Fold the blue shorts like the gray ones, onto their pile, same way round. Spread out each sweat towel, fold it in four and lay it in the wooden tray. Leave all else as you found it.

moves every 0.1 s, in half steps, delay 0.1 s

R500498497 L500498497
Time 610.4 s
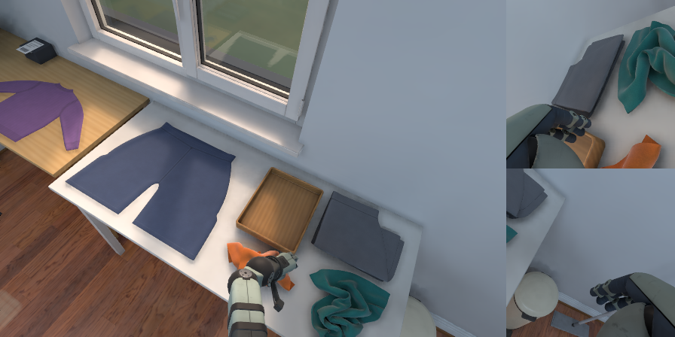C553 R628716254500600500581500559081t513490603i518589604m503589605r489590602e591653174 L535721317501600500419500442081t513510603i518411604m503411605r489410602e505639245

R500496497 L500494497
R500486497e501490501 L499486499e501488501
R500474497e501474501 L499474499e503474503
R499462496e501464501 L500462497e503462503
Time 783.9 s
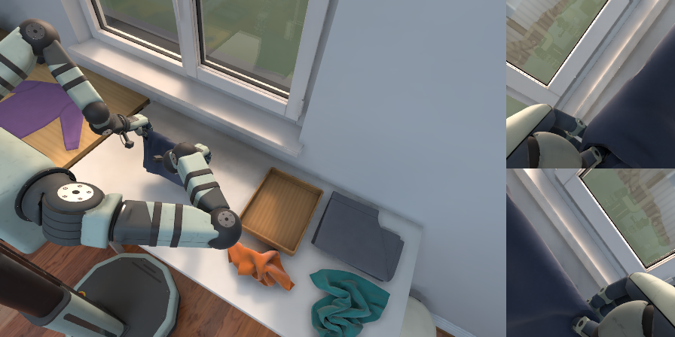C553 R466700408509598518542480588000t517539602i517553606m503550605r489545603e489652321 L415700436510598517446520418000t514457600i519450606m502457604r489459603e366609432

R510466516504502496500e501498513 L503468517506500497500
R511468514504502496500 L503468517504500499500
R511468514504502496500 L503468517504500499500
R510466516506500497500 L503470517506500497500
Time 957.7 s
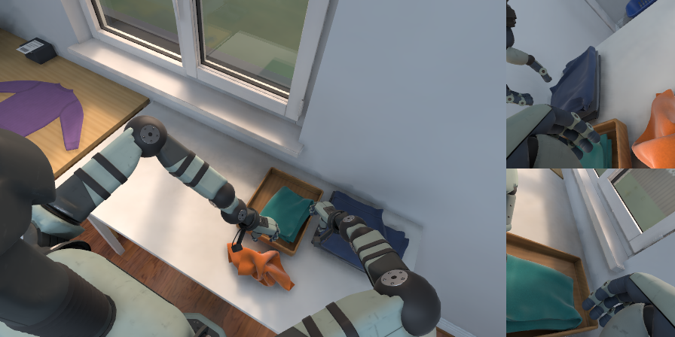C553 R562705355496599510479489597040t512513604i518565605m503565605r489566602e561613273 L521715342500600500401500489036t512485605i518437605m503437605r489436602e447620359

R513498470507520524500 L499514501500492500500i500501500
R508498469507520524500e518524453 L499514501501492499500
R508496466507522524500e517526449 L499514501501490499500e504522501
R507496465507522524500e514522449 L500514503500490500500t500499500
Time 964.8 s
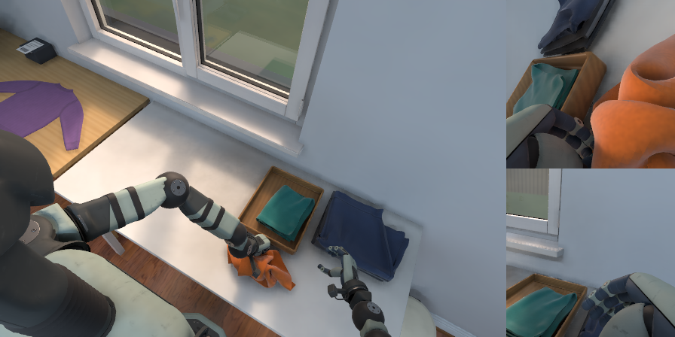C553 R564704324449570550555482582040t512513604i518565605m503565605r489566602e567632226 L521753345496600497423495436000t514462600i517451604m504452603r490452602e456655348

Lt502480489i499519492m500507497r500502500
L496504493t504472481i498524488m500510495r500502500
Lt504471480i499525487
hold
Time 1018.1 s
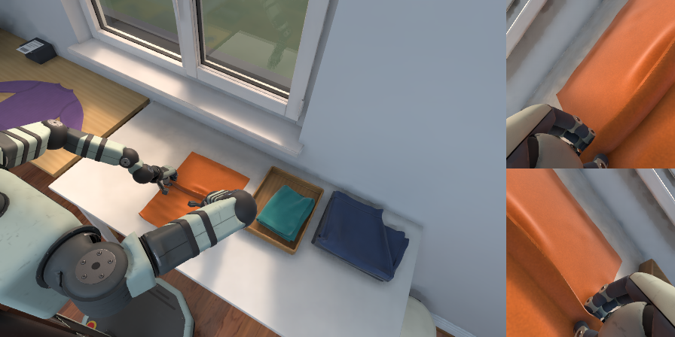C553 R486753390500600500547500588003t514538599i517551603m503555603r490556602e498648332 L432753418501600501453501412004t514463599i518448603m504445603r490444602e356672405

Ri500483494m500492498r500496500 L494506494t503477486i499518493m500508498r500503500
Rt504521487i500481493m501491498r500496500 Lm500508498r500504500
Rt503520489i499482494r500497500 Lt503479487i500518493
Rt504522487i500480492m501490497r500496500 Lt503476485i498520492m500509497r500503500
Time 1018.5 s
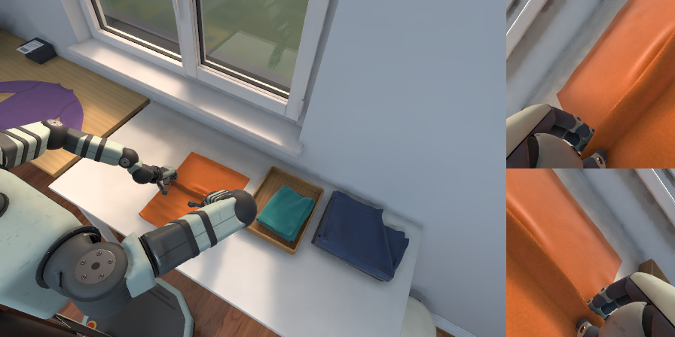C553 R486753390500600500547500588000t513539599i515551604m503553603r490552602e498648332 L432753418501600501453501412002t515462600i519448604m503447603r490448602e356672405

Rt505524485i501479491 Lt503474483i498522491m501510497
Rt503523486i498480491m500490496r500497500 Lt504473483m501510497r500502500
Rt503526483i496478490m500488496 Lt503472482i497523490m501511496r500502500
Rt504527482i498476489m500488495r500498500 Lt504471481m500511496r500502500
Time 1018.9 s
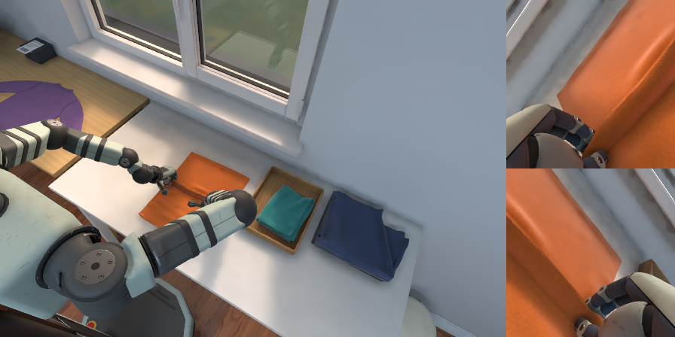C553 R486753390500600500547500588000t514539600i517551604m503552604r490549602e498648332 L432753418501600501453501412002t515463600i518448604m504448604r490450602e356672405

Li498524489m500512496r500502500
Rt504528481m501488495r500498500 Lm500512495r500502500
Ri498475488 Lt504470480
Rm501488495
Lm501512495r500501500
Rt504529480m501487494r500499500 Li498525488
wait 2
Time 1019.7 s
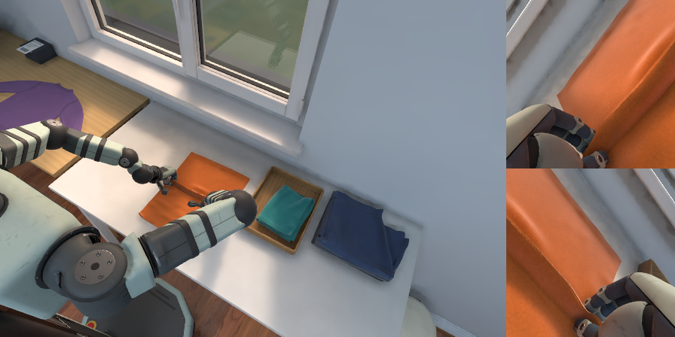C553 R486753390500600500547499588000t515539600i518550605m503551605r489546603e498648332 L432753418501600501453501412002t515463601i518449605m504448604r490453602e356671405

Lt504469479
Ri498475487
hold
Li499526488m500512495r500501500
hold
hold
Li499526487m500513494
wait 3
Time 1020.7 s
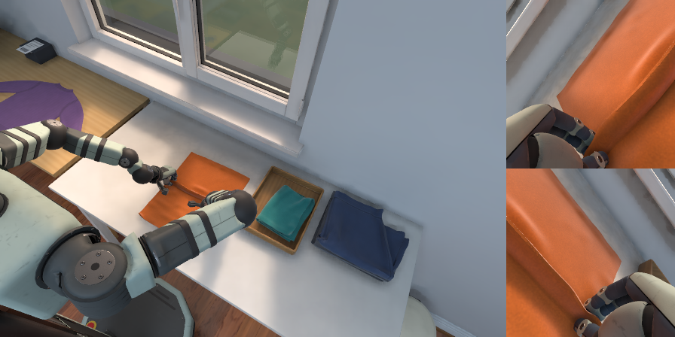C553 R486753390500600500547500588000t515539600i518551605m504551605r489546603e498648332 L432753418501600501453501412001t514463601i517449605m503449605r490454602e356671405

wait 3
R499496496 L494500500
R499486496 L494490500
R500470497i499474487 L496476499t505468478r500501500e490500501
R500456500 L499460499e489498503
R499448499r500499500 L499448499i499527487
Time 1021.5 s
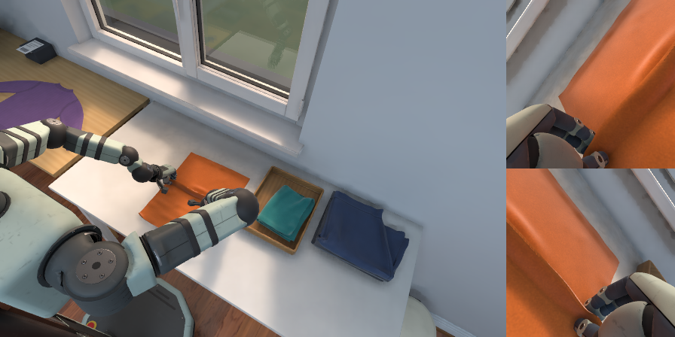C553 R486750390500600500547500588000t515539600i517551605m504551605r489546603e499646331 L432750418500600500453500412001t514463601i517449605m503449605r490454602e355671405

R499446499t504530480 L499444501
R500446500e511468489 L500444503m501513494
R501446501501502499500t504530479e514472486 L501446504500502500500
R501446501m500486494 L504446504501502499500
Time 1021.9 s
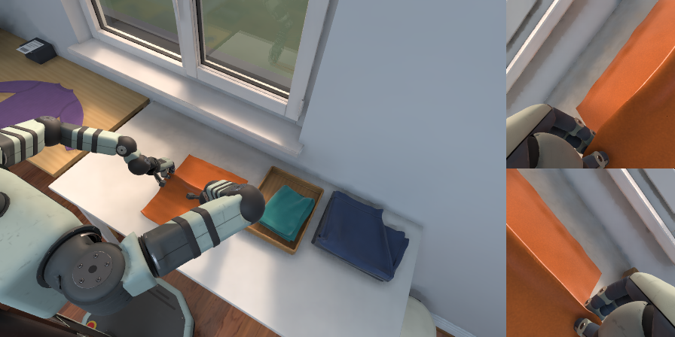C553 R486739390500600500547500588000t515539601i517551605m504551605r489545603e502638329 L431739418501600500453501412002t515463602i517449606m503449605r490455602e353669406

R501444504501502499500i499473486 L504444507t504467477
R501446504501502499500 L504446507503502500500m500513494e510490504
R503446506503502500500i499472486r500499499 L506446508e513490504
R501446507 L506446508501502499500m500514494e516484504
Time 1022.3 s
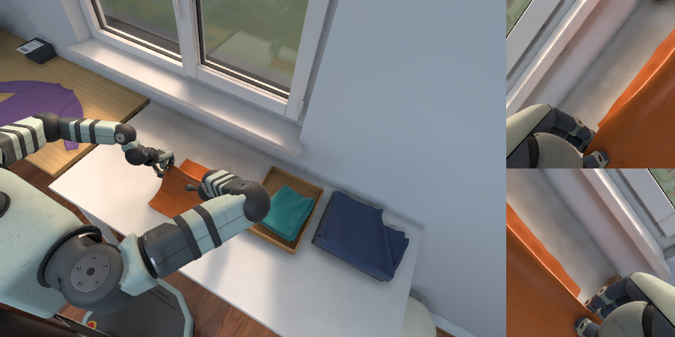C553 R487727391501600501548498588000t514539601i517551606m502550605r489545603e504631326 L433727420501600502452502412001t515463602i518448606m504449605r490455602e354667408

R503448508501502499500t504530479 L508446511i499528486r500501500e514480508
R506450511503502497500 L508450514504502499500
R507450513503502497500 L509450517
R508450514503502497500 L510450518504500499500e516458516
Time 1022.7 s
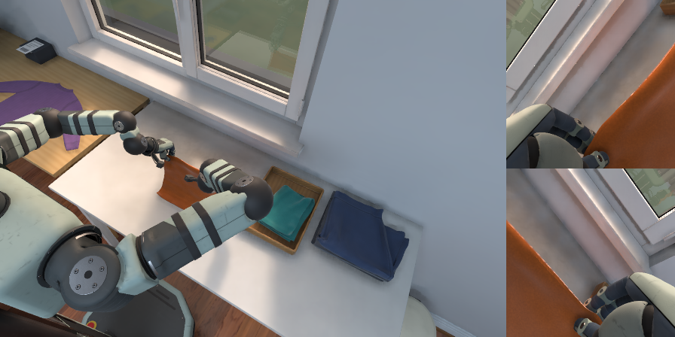C553 R488716393502600503549496587000t514539601i517551606m502550605r489544602e504624325 L434716423503600503451504413001t515463602i517449606m504449605r490456602e356663409

R509452517504502499500 L511452520504500499500e511450520
R510456518504500499500 L511456520504502499500e510450516
R513462518503500497500 L511462520e510454513
R508470514503502497500 L509470517501500499500e504466510
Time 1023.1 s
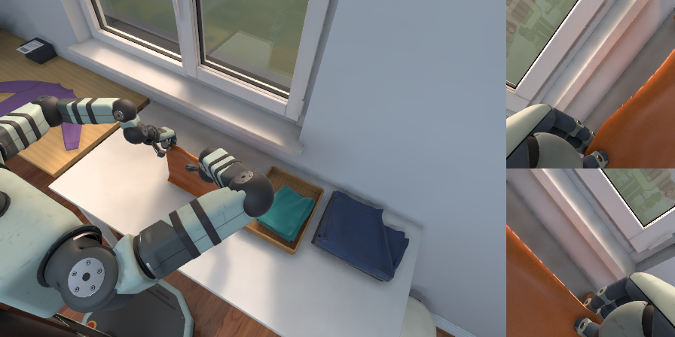C553 R490706397504600506550493586000t514540601i517551606m502550605r489544602e504619324 L437707428504600506450507414001t515463602i517449606m504449605r490456602e359653412

R504478510 L506478511501500499500e503478506
R501488504r500499500 L503488506e503490503
L500496500e500498503
Le501496501
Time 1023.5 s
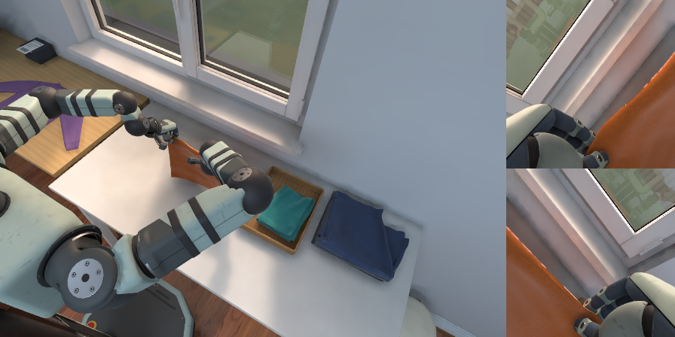C553 R492702400505600507551491586000t515540601i517552606m502550605r489544602e503617324 L439702431505600507450509414001t515463602i517449606m504449605r490456602e360648413

R499498499t504530478
hold
hold
hold
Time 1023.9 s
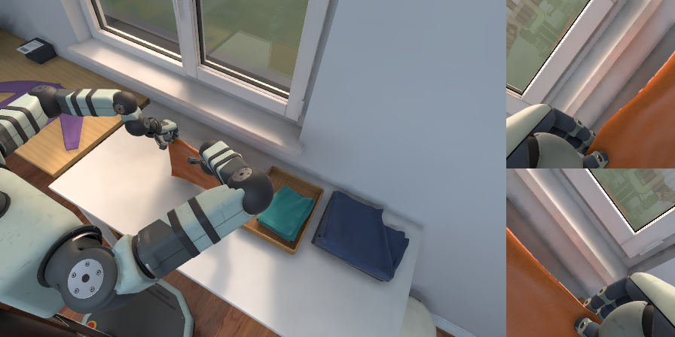C553 R492702400505600507551491586000t514540601i518551606m502550605r489543602e503617324 L439702431504600507450508414001t515463602i517449606m504449605r490456602e360647414

hold
hold
hold
hold
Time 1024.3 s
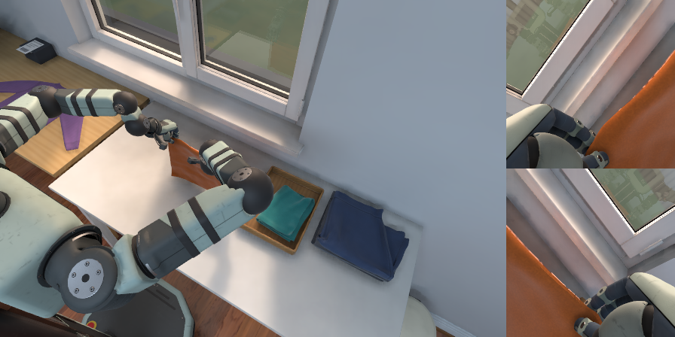C553 R492702400505600507551491586000t514540601i518551606m502550605r489543602e503617324 L439702431504600507450508414001t515463602i517449606m504449605r490456602e360647414

hold
hold
hold
hold
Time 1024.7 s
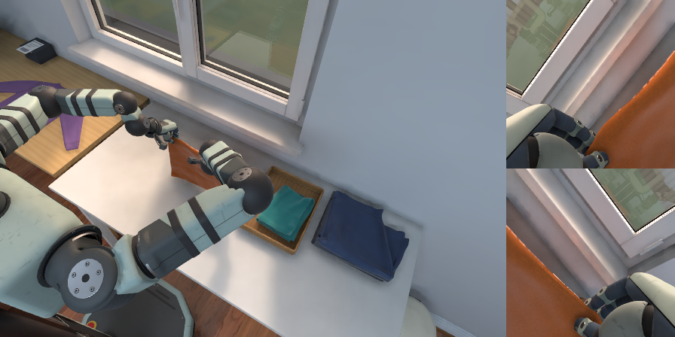C553 R492702400505600507551491586000t515540601i518551606m502550605r489543602e503617324 L439702431504600507450508414001t515463602i517449606m504449605r490456602e360647414

hold
hold
hold
hold
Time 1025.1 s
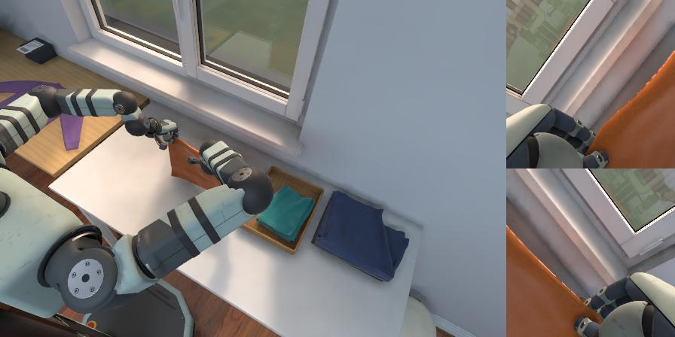C553 R492702400505600507551491586000t515540601i518551606m502550605r489543602e503617324 L439702431504600507450508414001t515463602i517449606m504449605r490456602e360647414

hold
hold
hold
hold
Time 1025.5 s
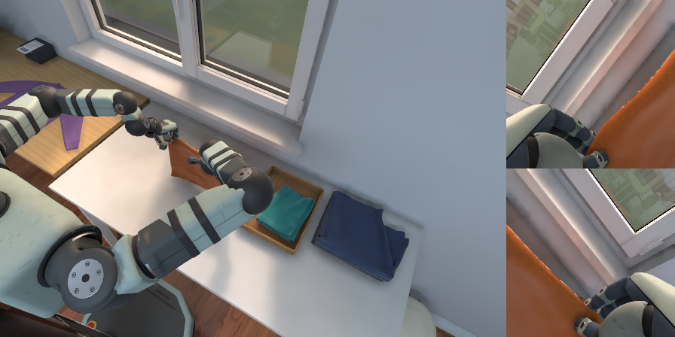C553 R492702400505600507551491586000t515540601i518551606m502550605r489543602e503617324 L439702431504600507450508414001t515463602i517449606m504449605r490456602e360647414

hold
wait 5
Rm502487494
hold
hold
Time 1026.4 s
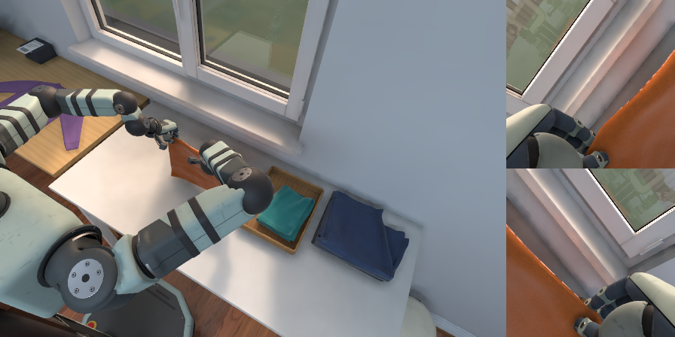C553 R492702400505600507551491586000t515540601i518551606m502549605r489543602e503617324 L439702431504600507450508414001t515463602i517449606m504449605r490456602e360647414

Ri498471486
Rt504531478
Ri498471485
Rm503489494r500499500
